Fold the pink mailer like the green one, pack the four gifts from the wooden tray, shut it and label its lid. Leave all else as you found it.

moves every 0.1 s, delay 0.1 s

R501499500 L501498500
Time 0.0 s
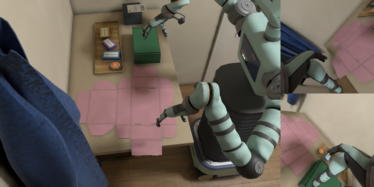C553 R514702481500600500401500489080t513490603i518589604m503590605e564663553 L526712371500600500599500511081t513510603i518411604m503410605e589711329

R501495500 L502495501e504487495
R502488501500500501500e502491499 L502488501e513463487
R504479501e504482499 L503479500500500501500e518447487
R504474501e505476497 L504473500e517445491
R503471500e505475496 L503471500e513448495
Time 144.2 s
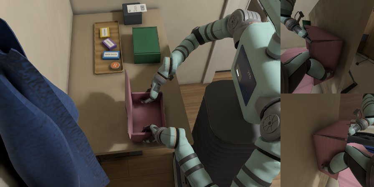C553 R499749424427568507498508400004t512530603i517547604m504547604e572721502 L500749372435575486510491401005t513467602i516450603m504450604e564714292

hold
hold
L497505501500501504500
L497506501500501506500
L497506500t504472485i500516493m500506497
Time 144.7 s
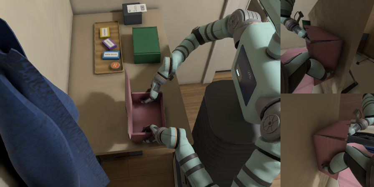C553 R499749424427568507497508400004t512530603i517547604m504547604e572721502 L500749372434574486510491401004t513468603i516451603m504451603e565715292

L497507500500500504500
hold
hold
L496508500500501507500
L495509500500501509500
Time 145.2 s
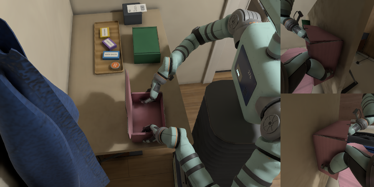C553 R499749424427568507497508400004t512530603i517547604m504547604e572721502 L500750372433573486511490401004t513468603i514452603m503451603e565715293

hold
hold
L495511499500501509500
L494512499500501511500
hold
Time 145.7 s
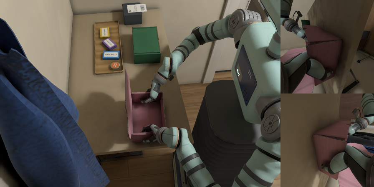C553 R499749424427568507497508400004t512530603i517547604m504547604e572721502 L500749372431571485511490401004t514468603i514453603m503452603e566716293

hold
L495510499501501506500
L496508499501501503500
L497506499501501501500
L497504499500501500500
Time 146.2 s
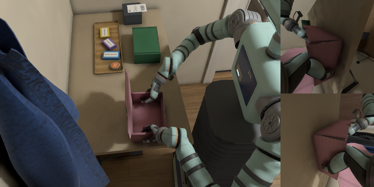C553 R499749424427568508497508400004t512530603i517547604m504547604e572721502 L500750372435574486510490401003t513468603i514452603m503451603e565715292

L498504499498500501500
L498504498496500502500
L497504497494501502500
L497504497494501502500
L498504497496500501500t504475486i503517492m501508497
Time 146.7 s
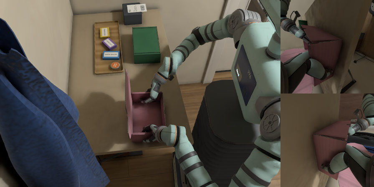C553 R499749424427568508497508400004t512530603i517547604m504547604e572721502 L500749372434573481509483402003t513466602i514450603m503450603e563714293

hold
hold
L497505497499499504500
L496506497498499505500
L497507497498499504500t503475485i503517493m500508497
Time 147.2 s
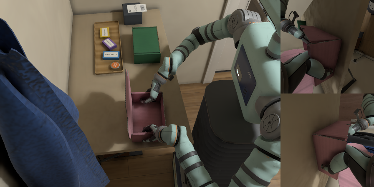C553 R499748424427568508497508400004t512530603i517547604m504547604e572721502 L500749372433572481509482402003t514466602i514450603m504450603e563714293

hold
hold
L496508497499499505500
L495510497499499507500
L495510497498500507500
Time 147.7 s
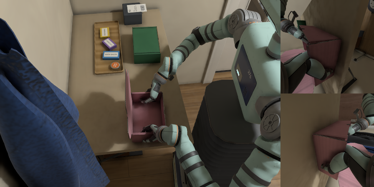C553 R499748424427568508497508400004t512530603i517547604m504547604e572721502 L500749372431570481510483402003t514466602i516450604m503450603e564715293

hold
hold
L495511497499499507500
L495512497499499509500
hold
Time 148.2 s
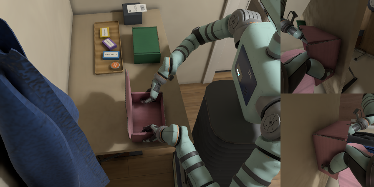C553 R499748424427568508497508400004t512530603i517547604m504547604e572721502 L500749372430569481510483402003t515466602i516450604m503450603e564715294

hold
L496509498500499503500t502477488i501515494m501506498
L497505499502499498500t501480490i501512495m501505498
L498502501503499495500t501483493i501510497m501504499
L499499502504498493500t501485494i500509497m500503499
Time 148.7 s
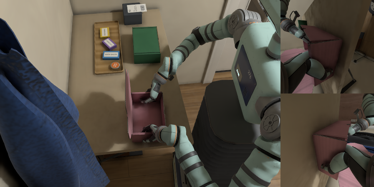C553 R499749424427568508497508400004t512530603i517547604m504547604e572721502 L500749372436575483509485402004t514467602i517450604m504450603e562713293

L499498501508498491500t501486494i500508497m500502499
L499498500512499490500t501487495i500507498
L499498500515500491500i501506498m500501500
L499498499517500493500t501488495i501505498
L500498499517500495500
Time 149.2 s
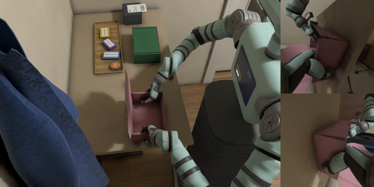C553 R499749424427568508497508400004t512530603i517547604m504547604e572721503 L500749372450587501510507401005t513467603i518450604m504449604e563709288

L500499499518501497500t502487495i500506498m500505499
L500499499518501498500
L499499499517500498500
L499500500511500499500
Lt504487495
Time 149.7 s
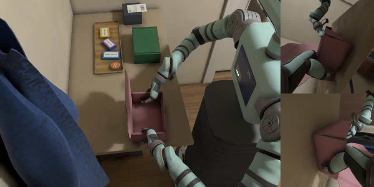C553 R499749424427568507497508400004t512530603i517547604m504547604e572721503 L500749372454585527510535407006t512468603i518451604m503448605e567706284

hold
hold
L500499501500500500500t505478490i499511496m500509496
L500499501499500501500t507471483i499516493m500512494
Lt507470483i499516493
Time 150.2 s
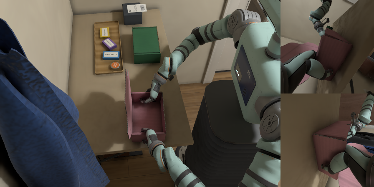C553 R499749424427568508497508400004t512530603i517547604m504547604e572721502 L500749372453585525511534406005t512467603i519451604m503448605e567707284

Li498517492m501513493
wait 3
Lt508470482
hold
hold
L502500501499499504500
L502500502497498507500
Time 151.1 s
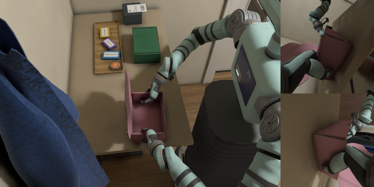C553 R499749424427568508497508400004t512530603i517547604m504547604e572721502 L500749372452584524511533406004t513466603i521452604m504448605e568708284

L502501502496498508500i495518491m500514493
L501501502496498509500
L501501502
hold
Lt509470482i497517492
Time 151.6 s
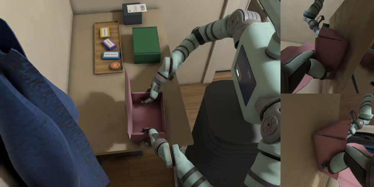C553 R499749424427568508497508400004t512530603i517547604m504547604e572721502 L500749372443580518510529405004t513466603i520452604m504448605e572713286

hold
hold
L499502501500500505500i501515493
L498503501500500507500
L498504501
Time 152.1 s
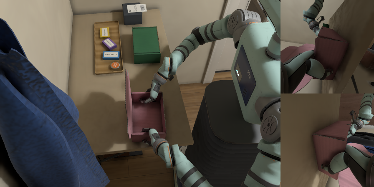C553 R499749424427568508497508400004t512530603i517547604m504547604e572721502 L500749372441579518509529405004t514467603i516451604m503448605e573714286

hold
hold
L498505501499500506500
L497507501499500508500
L497507501500500508500t503471483i499518491m500512494
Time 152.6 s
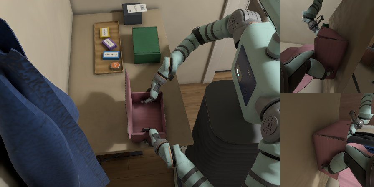C553 R499749424427568508497508400004t512530603i517547604m504547604e572721502 L500749372439577518509529405004t515467603i517451604m504448605e573714287

hold
hold
hold
L497509501499500508500i496516492
L497510501499500510500
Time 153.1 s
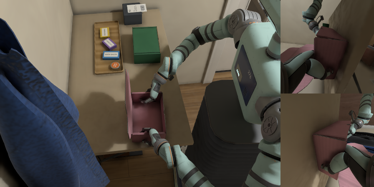C553 R499749424427568508497508400004t512530603i517547604m504547604e572721502 L500749372438576518509529405004t514467603i520452604m503448605e574715287

hold
L496510501
hold
hold
hold
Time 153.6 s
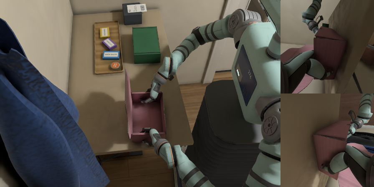C553 R499749424427568508497508400004t512530603i517547604m504547604e572721502 L500749372437576518508529405005t513467603i514452604m503448605e574715287

L495511501499500511500
L495512501499500513500
hold
L495513501
hold
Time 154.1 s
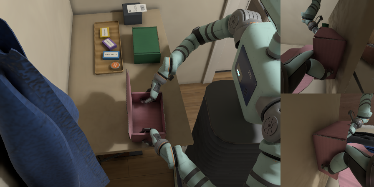C553 R499749424427568508497508400004t512530603i517547604m504547604e572721502 L500749372435574518508529405005t514468603i514452604m503449605e575716287

hold
Lt503473485i502515493m501508496
Lt501478490i502510496
Lt500496500i503493503m501497500
Lt499520504i501473504m500481503
Lt498536502i501462501m500469501
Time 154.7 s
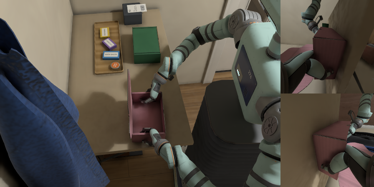C553 R499749424427568508497508400004t512530603i517547604m504547604e572721502 L499749372435574518508529405008t514469604i516449605m503447605e575716287

Lt498535500i501468498m500466500
L497513499t500526497i502482496
Lt500515497m500489498
hold
R498500500500500500500
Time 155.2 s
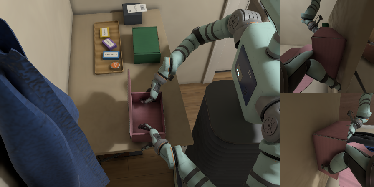C553 R499749424427568508497508400004t512530603i517547604m504547604e572721502 L499748372433572518507530405081t512507604i518412605m503411606e576717288

hold
hold
hold
R499500500500500500500
hold
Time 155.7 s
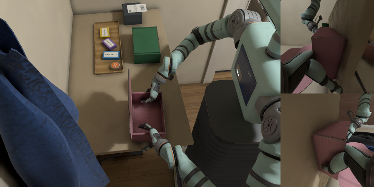C553 R499748424428569508497508400004t512530603i517547604m504547604e571720502 L499748372433572518506530405081t512510603i518412605m503411605e576716287

hold
hold
R499500500500500500500
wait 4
Rt502513495i500493497m500497498 Lt500490502i500505501m500505500
Rt500501500i500499500m500499500 Li500505501m500510500
Rt500499500i500501500m500501500 Lt500491501i500505500m500510500
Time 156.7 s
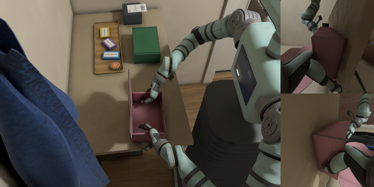C553 R499748424428569508497508400005t512530604i517548604m504548604e571720502 L499748372433572518507530405076t512504604i518417606m503415605e576717288

Rt500498500i500501500m500502500 Li500500499m500505500
Rt500498500i500502500m500502500 Li500498499m500503500
Rt500498500i500502500m500503500 Li500497498m500501500
Rt501491500i500509500m500508500 Li500497498
Rt501484500i500518500m500514501 Li500497498
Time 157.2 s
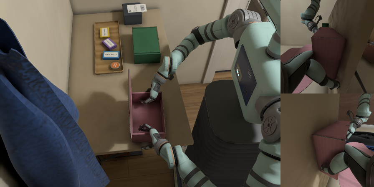C553 R499748424428569508497508400013t511526604i517552605m504552604e571720502 L499748372433572518507530405067t512500604i518421607m503421605e576716287

Rt502479500i500517501m500516501 Lt500497500i500494498m500501500
Rt501487500 Lt501488501i500499500m500504500
Rt500495500i500504500 Lt501500500i500496498m500501500
Rt500501500 Lt500503500i500498499m500499500
Li500497498
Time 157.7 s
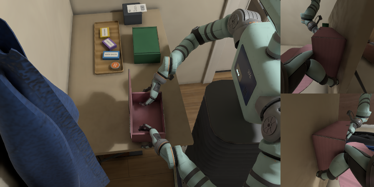C553 R499748424428569508497508400046t513509604i517568605m503568605e571721502 L499748372433572518507530405063t513497605i517420607m503423605e576717287

hold
R498499500499499500500 L498513498498501505500i500497498
R498498500496499497500 L499511498498502503500i500497498
R498497500495499492500 L499509498498502501500t500492501i500498500m500503500
R499494499494499488500 L500507498497502501500t501479500i500506501m500507500
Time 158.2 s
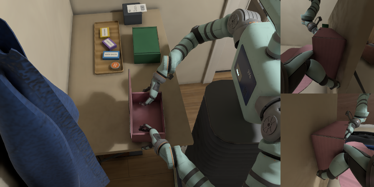C553 R499748424432574504498504400045t513510604i517568605m503568605e570718504 L499749372436574519506529404065t513499605i517421607m503422605e573714286

R501487499494499488500 L503500497495502500500t502468496i500514501m500511499
R506476501493499490500 L507486499492502498500t500507499i500493498m500497500
R510469502492499492500 L511473500490502496500i501493497m500494500
R513466502493500492500 L515467501489501495500i501491497
R514466506498500492500 L517465497489500493500i500499499
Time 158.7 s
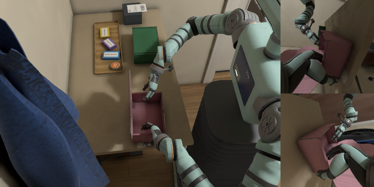C553 R503736424448585493499491400045t513510604i517568605m503568605e565708510 L504740371443582509504514401063t513497605i518420606m503422605e568708284

R515465513503499492500 L519461488489500491500i500501500
R513468520506499492500 L518466481493498490500t500501500
R508474527506500493500e501466518 L512479479500493491500
R503479534504500495500e511471519 L507489479506489491500i500501500
R499483539502499496500 L505494479508487492500
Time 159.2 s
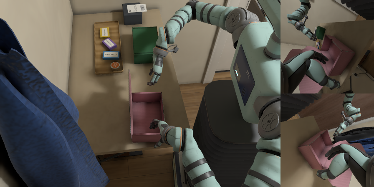C553 R508720437459591500499499400045t513510604i517568605m503568605e564690520 L511726362457590499515506401066t513500605i518421606m503422605e567692275

R497486541501499497500 L505496480508486493500
R496487542500499497500 L504496480508486493500
R496487542500500497500 L504496479508487493500
R497486541501500497500 L504496479508487493500e521491490
R498489532501500497500 L504496479508486493500
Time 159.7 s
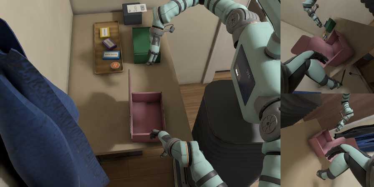C553 R506713460464593500500500400045t513510604i517568605m503568605e576676529 L514724350470595504542517411066t513500605i518421606m503422605e579686269

R499494516 L504497479508486493500
L504497479508487493500
L504496478508487493500
L504496478508486493500
L504496479509486493500
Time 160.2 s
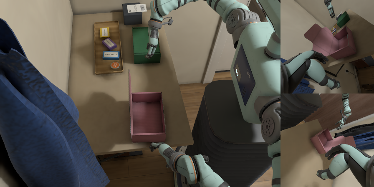C553 R506712464466594500500500400045t513510604i517568605m503568605e577674530 L516723339481597514566523428066t513500605i518421606m503422605e590677264

L505497480508487493500
L505497479508487493500
L505497478508486493500
L505497479508486493500
L505496479508487493500e511475501
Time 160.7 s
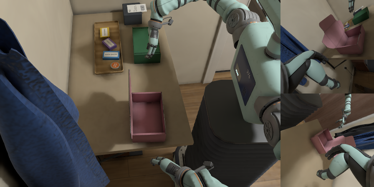C553 R506712464466594500500500400045t513510604i517568605m503568605e577674530 L518722327490596526585522452066t513500605i518421606m503422605e598663263

L504496479508487493500
L504497479508486493500
L505497479508486493500
L505497479508487493500
L506496478508487493500
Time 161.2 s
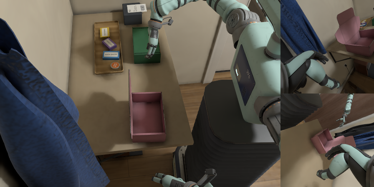C553 R506712464466594500500500400045t513510604i517568605m503568605e577674530 L520720316494592539597515479066t513500605i518421606m503422605e605656263

L506496478508486493500
L506497479508486493500
L504497483507489494500
L502498492
hold
